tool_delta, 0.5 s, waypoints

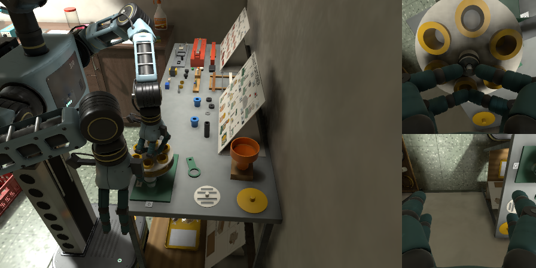R -162 484 359, 0 100 0, 6 0 100, 112, tips 19 -66 131, 19 66 131, -19 66 131, -19 -66 131. L -149 620 650, -2 100 0, 44 1 90, 12, tips 19 14 108, 19 -14 109, -19 -6 108, -19 4 108. Base. Camera 1631, 0 64 77, 100 0 0

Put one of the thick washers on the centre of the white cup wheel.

R500500500500500499500t500500500i500500500m500500500r500500500 L500500507500500500488t500494496i500512491m500511492r500489492 B500499500
